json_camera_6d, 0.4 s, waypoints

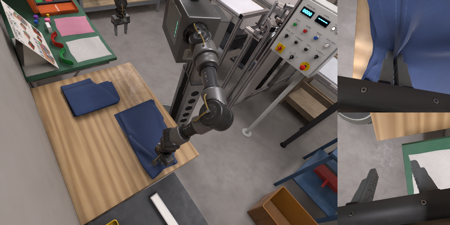R -323 -537 1323, -18 59 79, -78 40 -48, 59. L -40 274 1091, -18 59 79, -58 -71 40, 4. Base. Camera 1048, 18 -59 -79
{"right": {"position": [-0.323, -0.537, 1.323], "rotation": [0.597, 0.703, -0.387, -0.782, 0.401, -0.477], "gripper": 0.059}, "left": {"position": [-0.040, 0.274, 1.091], "rotation": [-0.795, 0.386, -0.468, -0.580, -0.709, 0.401], "gripper": 0.004}, "base": [0.000, 0.000, 0.000]}

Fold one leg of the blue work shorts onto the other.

{"right": {"position": [-0.323, -0.536, 1.322], "rotation": [0.596, 0.704, -0.386, -0.782, 0.402, -0.476], "gripper": 0.059}, "left": {"position": [-0.039, 0.272, 1.088], "rotation": [-0.795, 0.387, -0.467, -0.580, -0.709, 0.401], "gripper": 0.004}, "base": [0.000, 0.000, 0.000]}
